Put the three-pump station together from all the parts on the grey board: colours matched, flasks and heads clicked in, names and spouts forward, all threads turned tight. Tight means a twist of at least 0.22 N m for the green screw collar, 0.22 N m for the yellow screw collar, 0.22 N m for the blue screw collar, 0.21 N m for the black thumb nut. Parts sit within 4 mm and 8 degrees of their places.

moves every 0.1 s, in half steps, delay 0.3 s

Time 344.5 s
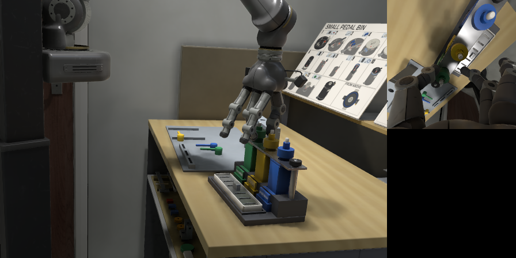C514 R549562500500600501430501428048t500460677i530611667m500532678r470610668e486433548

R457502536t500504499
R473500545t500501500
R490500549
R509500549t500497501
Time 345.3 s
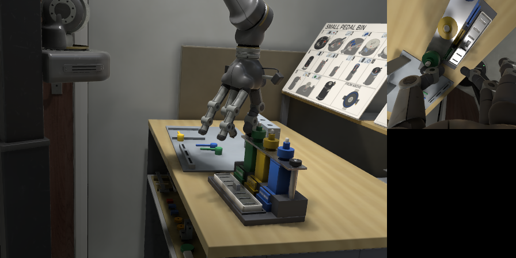C514 R538562508500600501430500428036t500472675i530611667m500532678r470610668e480427553

R543502472t500494501
R528502461
R509500457t500500499e510510469
R493500457t500502499
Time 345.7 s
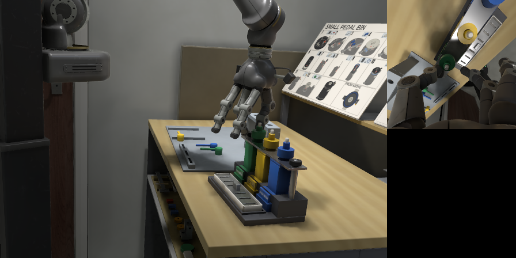C514 R547562509500600501431500428045t500463677i530611667m500532678r470610668e485432553

R477498460
R461500472t500506499
R453500490t500507499
R449500511t500508499
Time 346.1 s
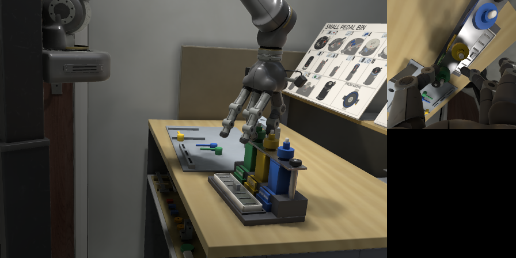C514 R549562500500600501430501428049t500459677i530611667m500532678r470610668e486433547

R454500535
R471498543t500502500
R490500547
R506500546t500498501
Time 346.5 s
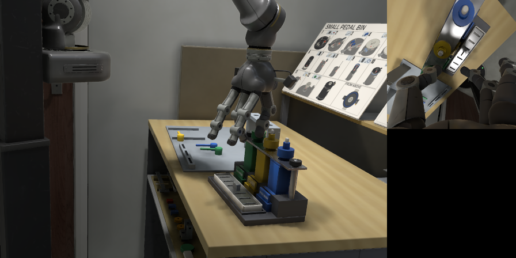C514 R540562498500600501430501429040t500468675i530611667m500532678r470610668e482428548

R522500542t500495501
R538500533t500493502
R548500514t500492502
R550502495t500491502
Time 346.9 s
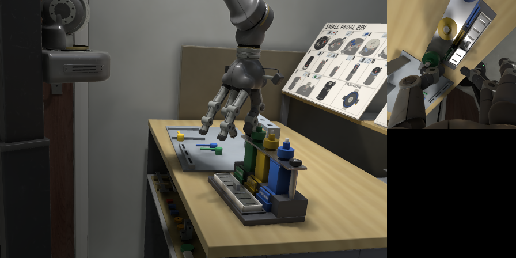C514 R538562507500600500430500428036t500472675i530611667m500532678r470610668e480427553

R541508489498500502500t500493501
R526512498493500506500
R511512506491500506500
R504506507t500502500i500505497r500505497
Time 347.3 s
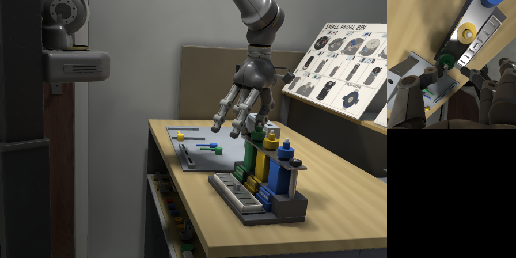C514 R547562510500600501431500428044t500464676i530611667m500532678r470610668e485431554

R500502500t500503499i500509494r500510493
Ri500510492r500511492
Ri500508494r500508493
Rt500501500i500505495r500505496
